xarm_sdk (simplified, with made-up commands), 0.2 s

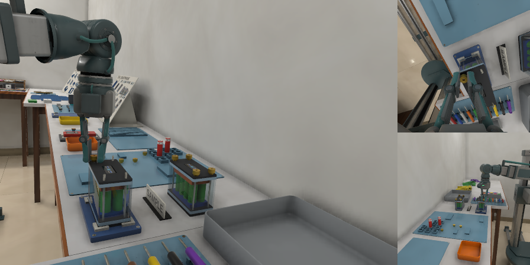R 267 -477 915, 0 0 -100, -35 -94 0, 14. Base. Camera -307 -379 1086, 84 -50 -19, -50 -86 9
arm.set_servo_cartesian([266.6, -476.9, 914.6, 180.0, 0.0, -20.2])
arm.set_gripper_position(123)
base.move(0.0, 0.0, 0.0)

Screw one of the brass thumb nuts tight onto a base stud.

arm.set_servo_cartesian([266.7, -477.1, 915.8, 180.0, 0.0, -47.0])
arm.set_gripper_position(95)
base.move(-0.2, 0.0, 0.0)
